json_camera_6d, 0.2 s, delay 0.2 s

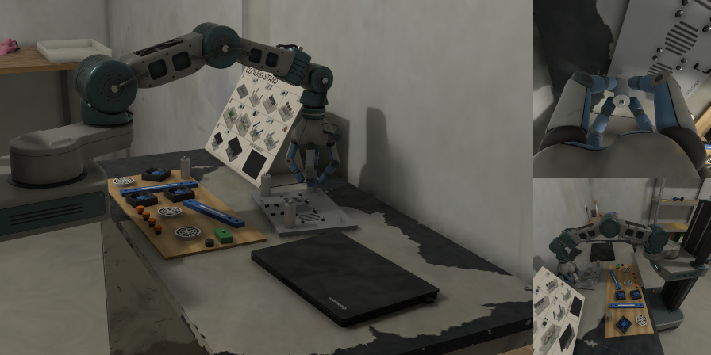R 117 -1 1853, -1 95 32, -99 -6 16, 35, tips 0 -27 158, 27 0 157, 0 27 157, -26 0 157. Base. Camera 641, 1 -95 -32
{"arm": {"position": [0.117, -0.001, 1.853], "rotation": [-0.171, 0.309, -0.935, -0.985, -0.065, 0.159], "gripper": 0.035, "thumb": [0.000, -0.027, 0.158], "index": [0.027, 0.000, 0.157], "middle": [0.000, 0.027, 0.157], "ring": [-0.026, 0.000, 0.157]}, "base": [0.000, 0.000, 0.000]}

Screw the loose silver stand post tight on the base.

{"arm": {"position": [0.117, -0.001, 1.853], "rotation": [0.292, 0.303, -0.907, -0.956, 0.081, -0.280], "gripper": 0.034, "thumb": [0.000, -0.026, 0.157], "index": [0.027, 0.000, 0.157], "middle": [0.000, 0.027, 0.157], "ring": [-0.027, 0.000, 0.157]}, "base": [0.000, 0.000, 0.000]}
